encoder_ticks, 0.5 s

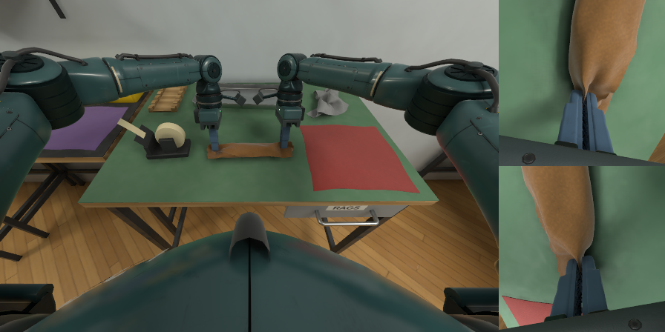R joints 92 17 -101 61 109 -94 -50, 520 -106 847, -30 1 -95, 95 6 -30, 4. L joints 95 18 -106 65 113 -91 -43, 509 106 847, -29 0 -96, -96 -4 29, 3. Torso joints 306. Base. Head 0 50. Camera 106 0 1229, 64 0 -77, 0 -100 0
3094,2236,896,2740,3289,980,1479,4,3127,2249,841,2789,3331,1017,1561,3,306,0,0,2048,2049,2616

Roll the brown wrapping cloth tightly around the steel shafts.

3091,2228,894,2726,3288,973,1474,1,3126,2247,839,2786,3328,1016,1560,1,306,0,0,2048,2050,2616
